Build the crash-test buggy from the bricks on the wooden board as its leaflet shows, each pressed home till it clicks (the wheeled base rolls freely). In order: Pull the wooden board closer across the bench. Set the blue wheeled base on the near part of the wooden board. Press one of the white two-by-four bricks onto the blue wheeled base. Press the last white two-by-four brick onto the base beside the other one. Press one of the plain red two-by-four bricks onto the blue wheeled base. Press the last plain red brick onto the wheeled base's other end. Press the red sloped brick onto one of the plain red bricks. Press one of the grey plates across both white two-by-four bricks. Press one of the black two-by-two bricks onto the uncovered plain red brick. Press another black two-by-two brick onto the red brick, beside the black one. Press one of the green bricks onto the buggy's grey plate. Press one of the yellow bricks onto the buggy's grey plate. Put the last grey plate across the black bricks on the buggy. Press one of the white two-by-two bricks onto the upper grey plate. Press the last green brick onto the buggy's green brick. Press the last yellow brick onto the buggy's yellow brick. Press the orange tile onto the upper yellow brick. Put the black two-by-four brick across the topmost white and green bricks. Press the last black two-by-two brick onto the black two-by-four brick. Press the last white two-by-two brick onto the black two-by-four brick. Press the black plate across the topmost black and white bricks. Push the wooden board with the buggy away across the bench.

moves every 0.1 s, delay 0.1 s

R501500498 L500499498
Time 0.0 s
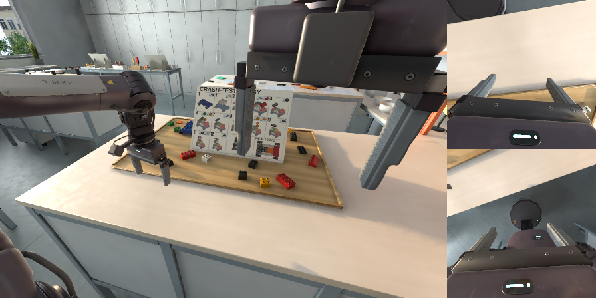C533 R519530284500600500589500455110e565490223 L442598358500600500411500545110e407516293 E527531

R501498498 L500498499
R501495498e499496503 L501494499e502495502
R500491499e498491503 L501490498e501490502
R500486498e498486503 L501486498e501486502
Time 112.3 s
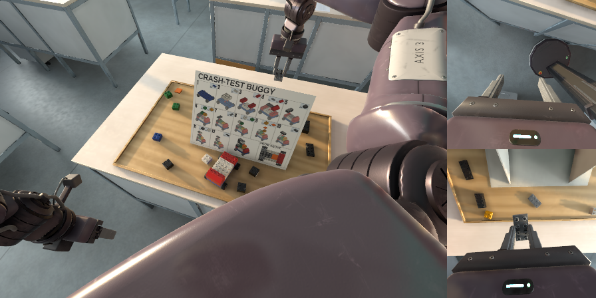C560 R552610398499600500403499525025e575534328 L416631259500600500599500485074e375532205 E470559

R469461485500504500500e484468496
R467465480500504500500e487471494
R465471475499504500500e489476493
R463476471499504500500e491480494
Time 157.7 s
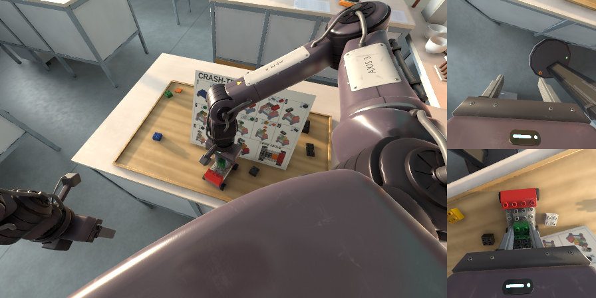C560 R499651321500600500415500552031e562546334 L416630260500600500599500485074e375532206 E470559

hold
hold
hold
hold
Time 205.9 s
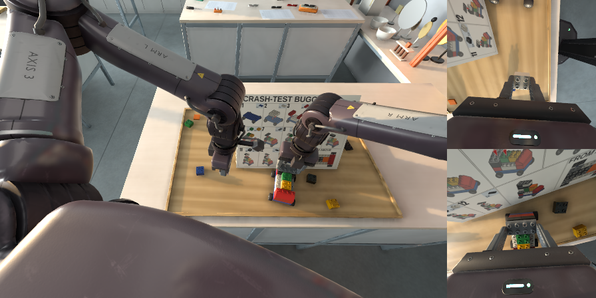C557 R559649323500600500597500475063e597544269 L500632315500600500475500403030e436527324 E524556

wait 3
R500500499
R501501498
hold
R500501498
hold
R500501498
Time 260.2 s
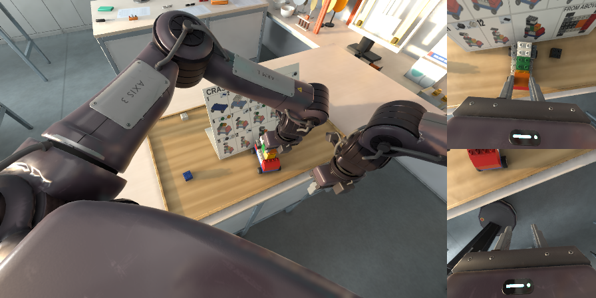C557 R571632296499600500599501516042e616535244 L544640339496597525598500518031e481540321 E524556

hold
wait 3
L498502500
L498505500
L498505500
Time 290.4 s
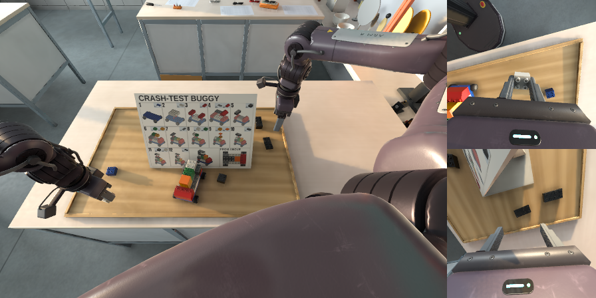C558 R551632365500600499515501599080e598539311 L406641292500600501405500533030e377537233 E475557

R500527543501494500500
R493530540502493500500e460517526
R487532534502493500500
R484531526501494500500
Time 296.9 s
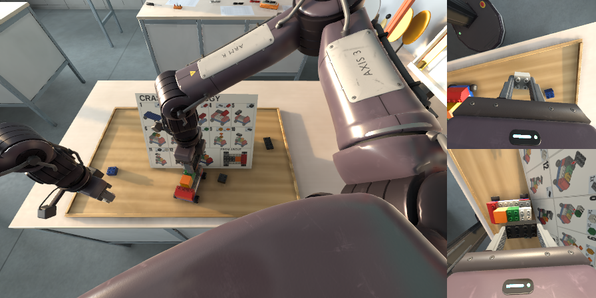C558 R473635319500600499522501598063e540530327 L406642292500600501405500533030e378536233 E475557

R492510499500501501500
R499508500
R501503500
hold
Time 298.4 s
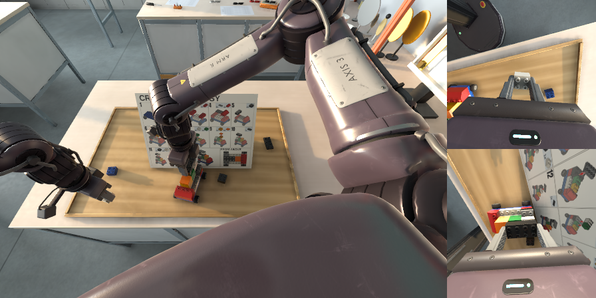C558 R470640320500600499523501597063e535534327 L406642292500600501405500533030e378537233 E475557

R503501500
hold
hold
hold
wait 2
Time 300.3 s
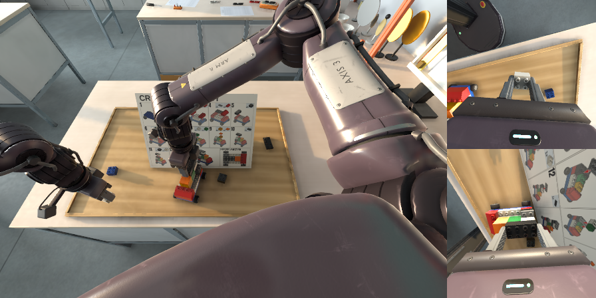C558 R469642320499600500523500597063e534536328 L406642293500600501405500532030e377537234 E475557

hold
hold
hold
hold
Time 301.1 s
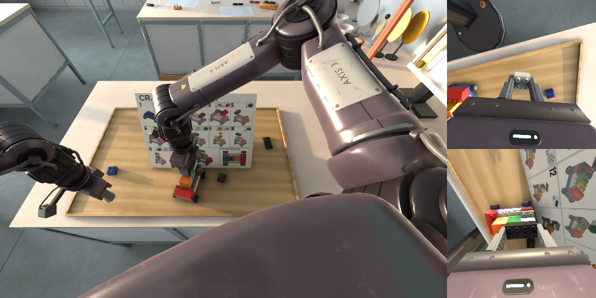C558 R469643321499600499523501597063e533537328 L406642293500600501405500533030e377537234 E475557

R500499499e496499499
Re498501500
hold
hold
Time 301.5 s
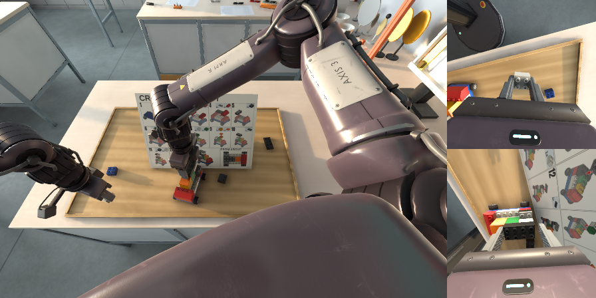C558 R469643320500600500523500597074e533536327 L406642292500600501405500533030e378537233 E475557

hold
hold
hold
R502488499
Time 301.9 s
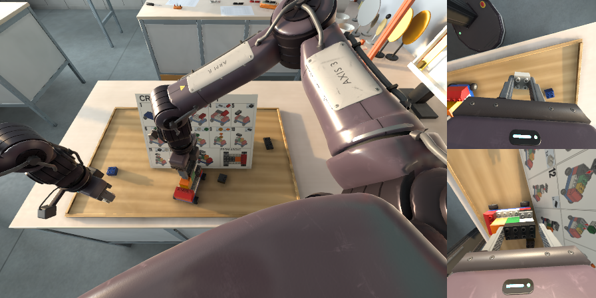C558 R469643320500600500523500597074e533536327 L406642292500600501405500533030e378537233 E475557

R506477499500500500474
R519476499e520484500
R533483498500502500500e531487501
R543497498500503500500e537496502
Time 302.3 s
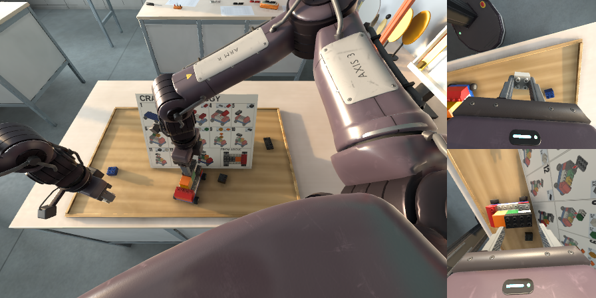C558 R475635319500600500523500597073e539531327 L406642292501600501405500533030e378537233 E475557

R546513498499503500500e537506503
R540528498499503500500e527514503
R532537498500503500500e519522504
R523536498e515529504
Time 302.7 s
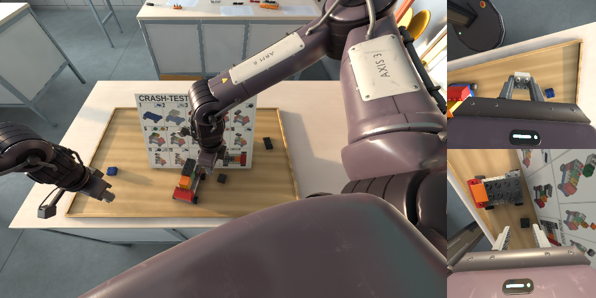C558 R492642319500600499528501596048e553532328 L406642292500600501405500533030e377536233 E475557

R516530498500501500500e512528503
R511522498500501500500e504518501
R507513499e501508501
R504506499
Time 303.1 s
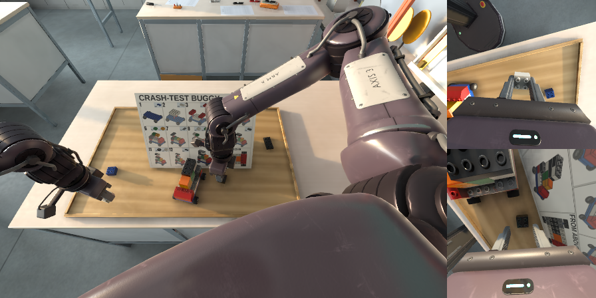C558 R498654318500600499530501595048e559542329 L406641292500600501405500533030e377536233 E475557

hold
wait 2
R500499499
hold
R500499499
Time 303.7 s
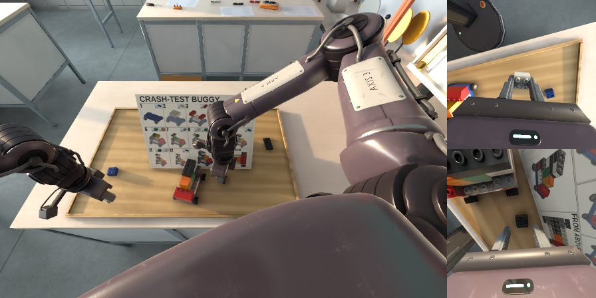C558 R499656318500600499530501595048e559545329 L406643292500600501405500533030e377537233 E475557

R500499499
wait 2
R500508499e499511500
R500517500e499520501
R501519500e499519501
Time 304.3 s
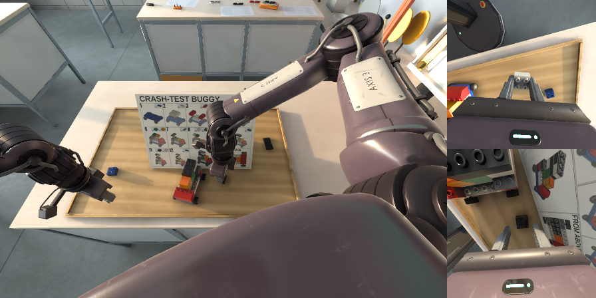C558 R498656318500600500530501595048e559545329 L406641292500600501405500533030e377536233 E475557

R501517500
R502516499
R501511499501499500471
R501506499
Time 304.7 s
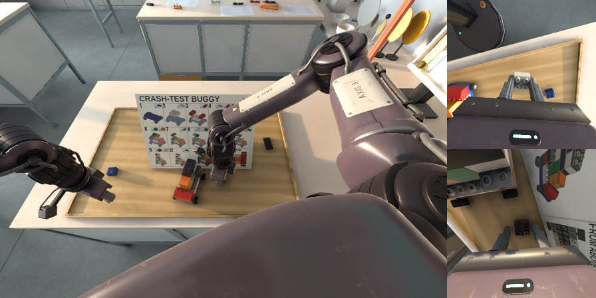C558 R498665319500600499530501595048e558552329 L406642292500600501405500533030e377537233 E475557

R500502499500500500500
R500500499
hold
hold
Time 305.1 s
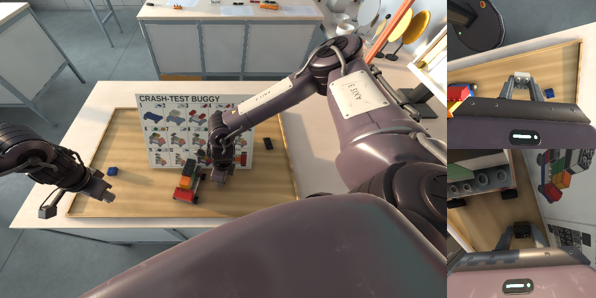C558 R498667319500600500529500596032e557553330 L406642292500600501405500533030e377537233 E475557

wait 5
R502500500
hold
hold
hold
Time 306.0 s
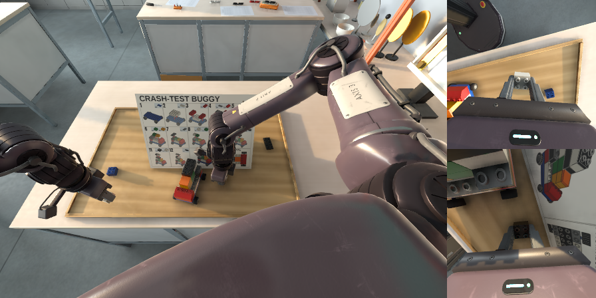C558 R499667319500600500529500596031e558553330 L406642292500600501405500533030e377537233 E475557

R501489499
R500478499
R497468500
R493462500e500480499
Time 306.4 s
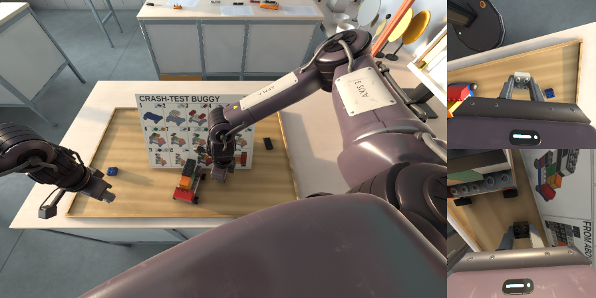C558 R498661319500600500529500596031e559551329 L406642292500600501405500533030e377537233 E475557

R486458501500499500500e493476500 Le501501502
R479455502500498500500e486477499
R473455504500498500500e480477499
R471461504
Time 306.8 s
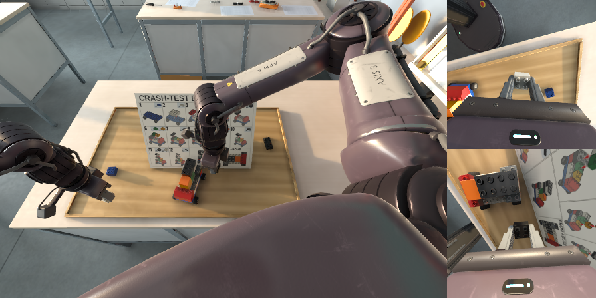C558 R491641320500600500527500596031e557540329 L406641292500600501405500533030e377536233 E475557

R467469505500498500500
R465481504
R469495504500498500500
R476506503
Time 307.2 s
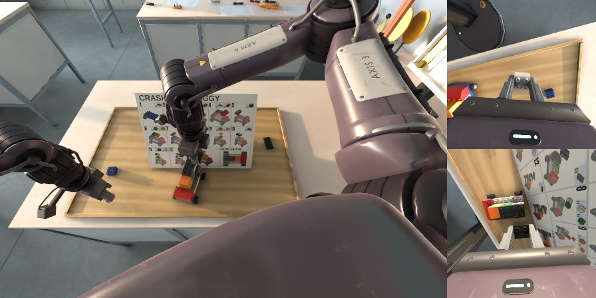C558 R476630322500600500525500597031e547534329 L406642292500600501405500533030e377536233 E475557

R487510502
R496509500
R501505499
hold
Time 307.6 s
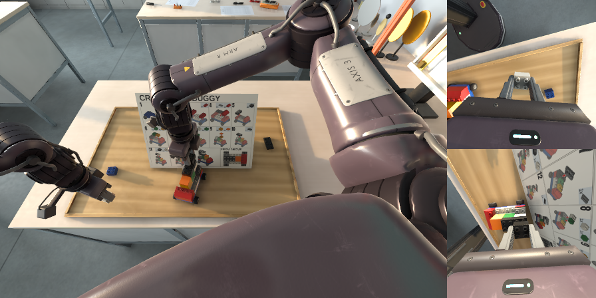C558 R471634323500600500524500597031e539537328 L406642292500600501405500533030e378536233 E475557

hold
hold
R500503499500499500500
R500505498500498500500
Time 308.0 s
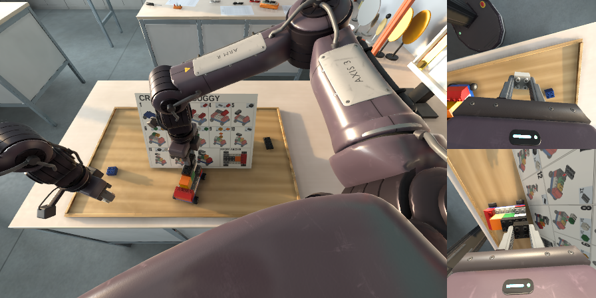C558 R470634323500600500524500597031e539537328 L406641292500600501405500532030e378536233 E475557

R500504498
R501501499
hold
hold
hold
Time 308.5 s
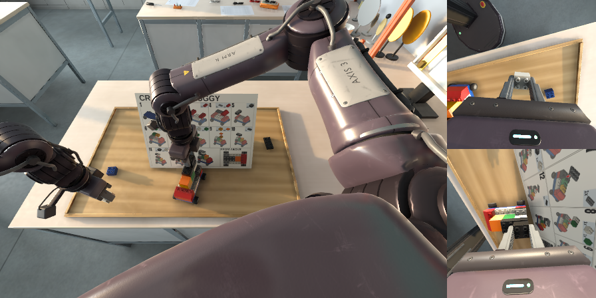C558 R470636323500600500522500597031e538538328 L406642292500600501405500533030e378536233 E475557

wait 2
R501501499
R501502499
R501502499
R501502499
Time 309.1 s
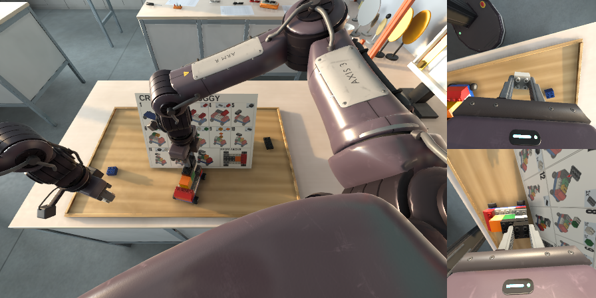C558 R470636323500600500522500597031e538538328 L406642292500600501405500533030e378536233 E475557

R501504499e498499500
R501507499
R501509499
R501510499
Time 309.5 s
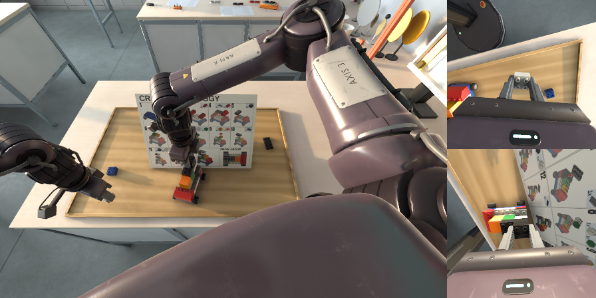C558 R470638323500600500523500597031e537538329 L406642292500600501405500532030e377537233 E475557

R501509500
hold
hold
hold
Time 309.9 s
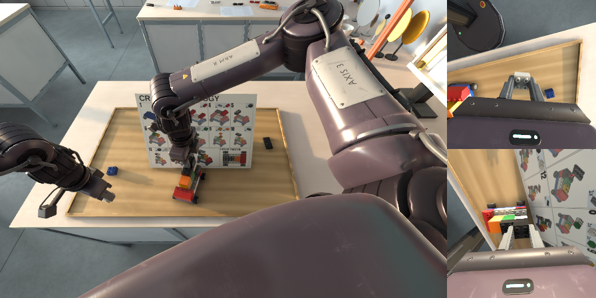C558 R469638323500600500522500597031e537539329 L406642293500600501405500532030e377537234 E475557

hold
hold
hold
R501505500
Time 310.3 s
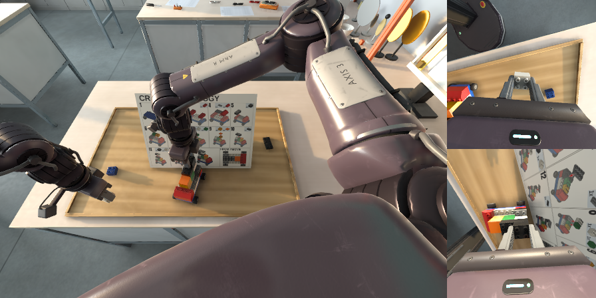C558 R469638323500600500522500597031e537539329 L406642293500600501405500533030e377537234 E475557

R501502500500500500511
R500500500
hold
hold
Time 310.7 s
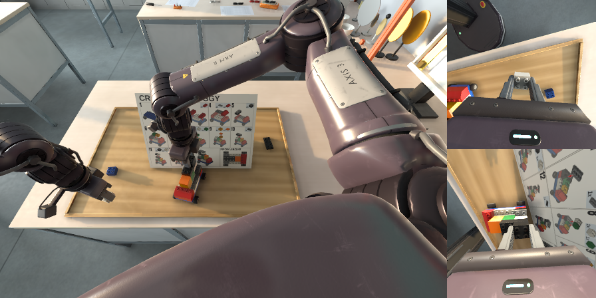C558 R470638323500600500522500597031e537538328 L406642292500600501405500533030e378537233 E475557

R501500498
hold
hold
hold
hold
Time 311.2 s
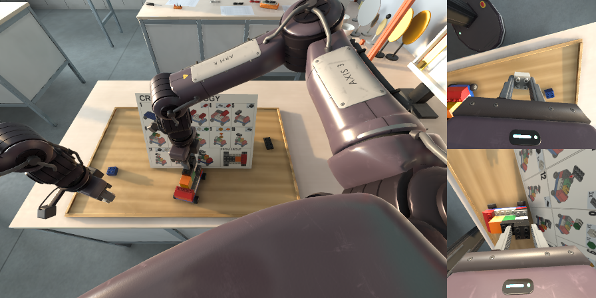C558 R470638323500600500522500597042e537538328 L406642292500600501405500533030e378537233 E475557

hold
R502487499 L511496502
R505475497500500500538 L522492506
R518474492500498500500 L534487510500499500500
R532480487500496500500e527480498 L543484514
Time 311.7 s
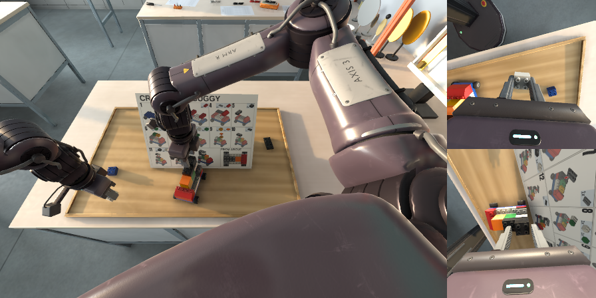C558 R471633322500600500522500597042e540536328 L411640294500600501405500532030e379536235 E475557

R545489490500495500500e536478496 L549483516500499500500
R553497495499495500500e546489496 L550483516500498500500
R556501499499495500500e552500495 L550484516
R555502502500496500500e553503491 L550485517500498500500
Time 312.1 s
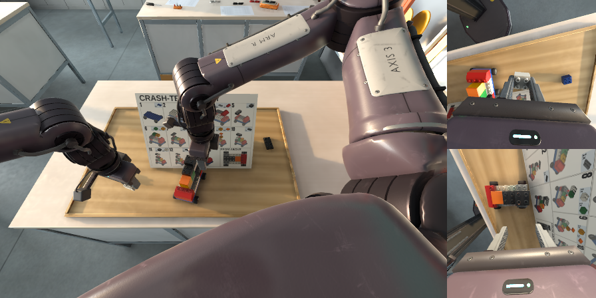C558 R488627319500600500516500599067e556528327 L430633301500600501405500530030e386533249 E475557

R555503504500497500500e553505486 L550485517500498500500
R554503504500497500500e555512482 L549486516500498500500
R554504505500496499500e553517479 L547490515500498499500
R553505507500496499500e550518474 L543495514500498499500
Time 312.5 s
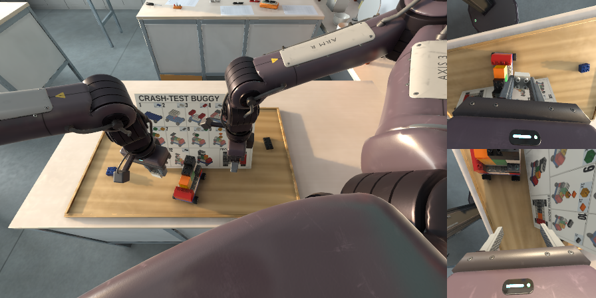C558 R512629320499600500510501599080e581531320 L451627308500600501404500527030e399531262 E475557

R551508512500495499500e546518471 L535501511500498500500
R548511517500495499500e537519472 L526506508501498500500
R542515523501494500500 L514510504
R537520529501494499500 L504510501
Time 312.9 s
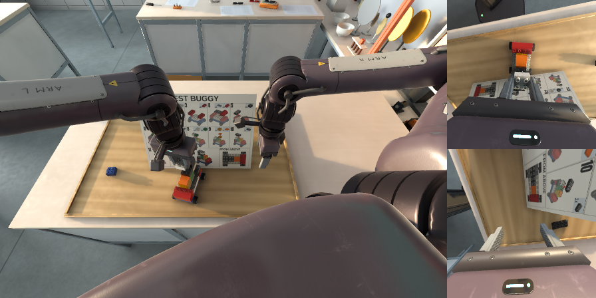C558 R534633326499600499503501600080e601540307 L467627314500600501403500524030e411533272 E475557

R530524534500494499500e504513497 L499506499
R522526539500494499500
R515527541501495500500
R509527542501495500500e482507520
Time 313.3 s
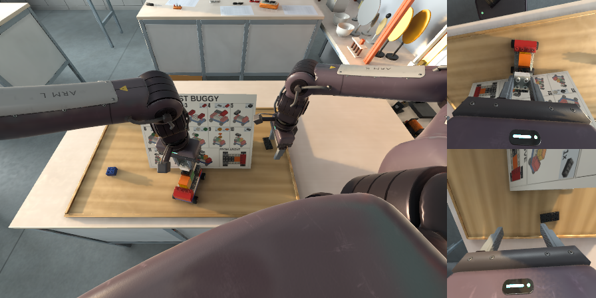C558 R548643341500600499493501600080e605546304 L468630315500600501403500524030e412534273 E475557

R504524537501496500500e480511521
R500520530501497500500
R497513521501498500500
R497508512
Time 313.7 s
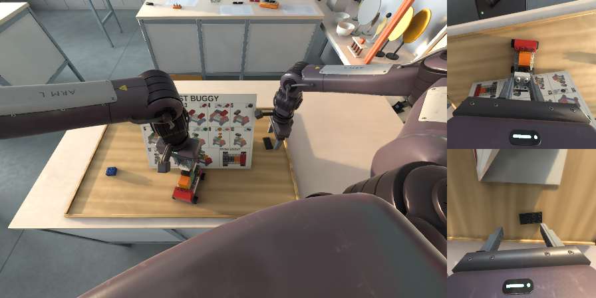C558 R551654358500600499487501599080e597549312 L469630314500600501403500524030e412534272 E475557

R498503505501499500500
hold
hold
L500499499
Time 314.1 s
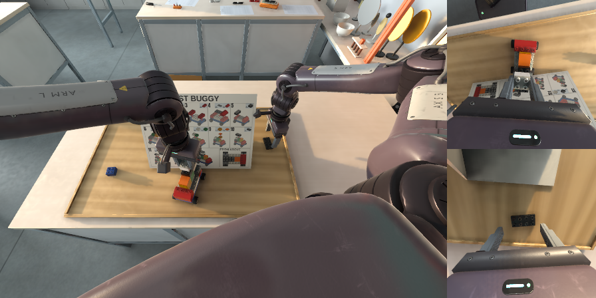C558 R551657362500600499486501599080e594549314 L469630314500600501403500524030e412534272 E475557

hold
hold
L498500498
R498498498
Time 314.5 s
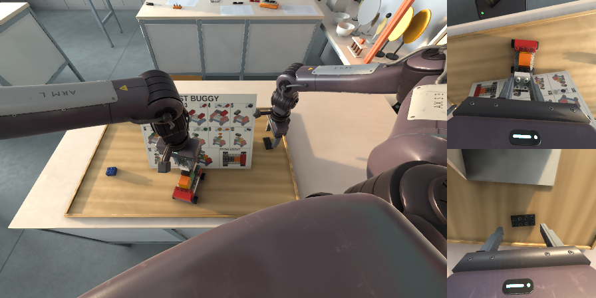C558 R551657362500600500486500599080e594549314 L469630314500600501403500524030e412534272 E475557

hold
L499499498
hold
hold
R499507500
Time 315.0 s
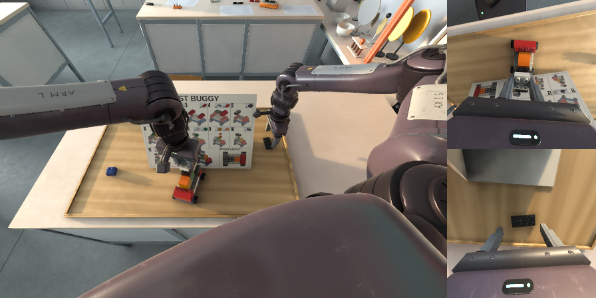C558 R550657362500600500486500599080e594549314 L468630314500600501403500524030e412534272 E475557

R499516501
R499518500
R499517499
R500514499
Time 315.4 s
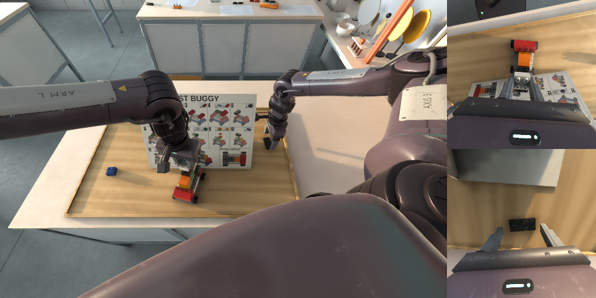C558 R550663362500600499486501599080e592551316 L468630314500600501403500524030e412534272 E475557

R500510498500500500471
R499505498
R500502498
hold
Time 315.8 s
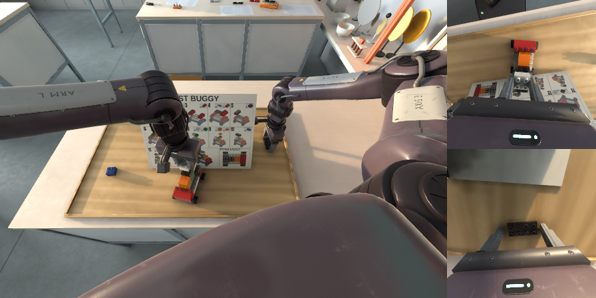C558 R550668362500600499486501599080e590554317 L468630314500600501403500524030e412534272 E475557

hold
hold
hold
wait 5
L497504498500499500500
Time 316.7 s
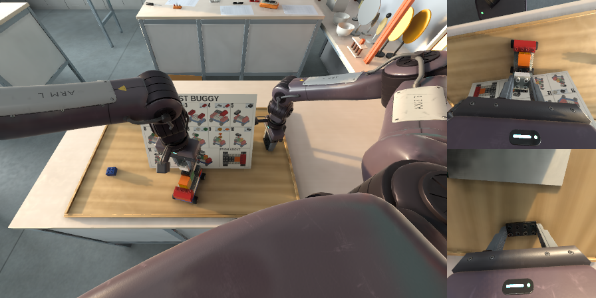C558 R550668362500600499486501599063e590554317 L468630314500600501403500524030e412534272 E475557

L495508497500498500500
R499499499 L496510498
L498510498
L499508498
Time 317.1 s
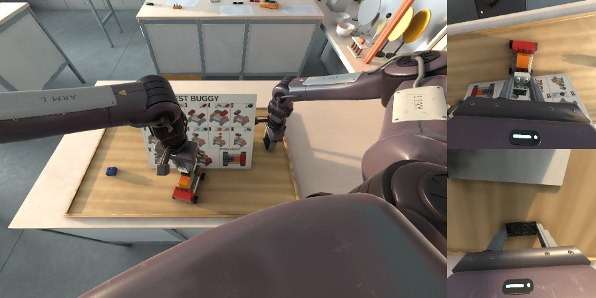C558 R550668362500600499486501599063e590554317 L467633314500600501403500522030e411536272 E475557

L500505499
L500502499
hold
hold
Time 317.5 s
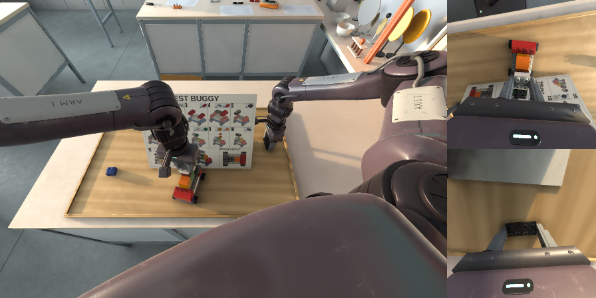C558 R550668362500600499486501599063e590554317 L467636314500600501403500522030e412538273 E475557

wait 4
L499500499
hold
L500501499
L500501500
L500501499
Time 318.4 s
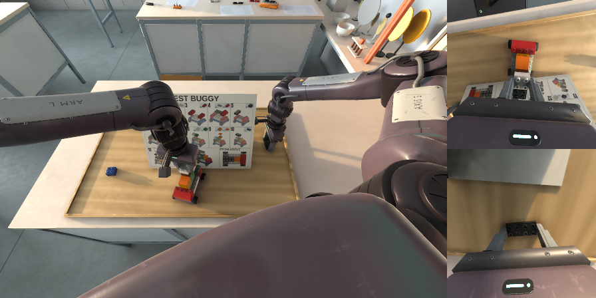C558 R550668362500600499486501599063e590554317 L467636314500600501403500522030e412538273 E475557

L500502499e504499502
L500504499
L499506499
L499508498
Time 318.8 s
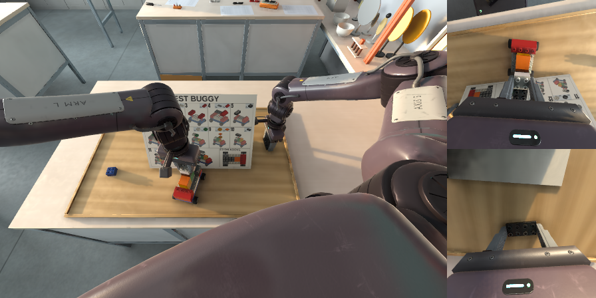C558 R550668362500600499486501599063e590554317 L467637315500600501403500522030e412538273 E475557

L499510497
hold
hold
hold
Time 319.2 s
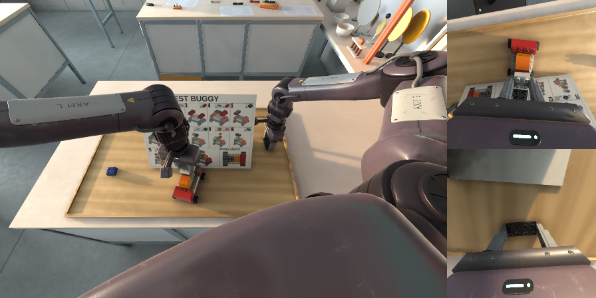C558 R550668363500600499486501599063e589554318 L467638316500600502403500522030e412539274 E475557

hold
hold
L499504497
L499502497499500500511
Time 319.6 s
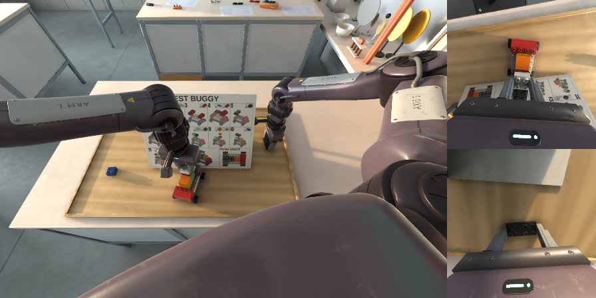C558 R550668363500600499486501599063e589554318 L467638316500600502403500522030e412539274 E475557

L499500498
hold
hold
L499499497
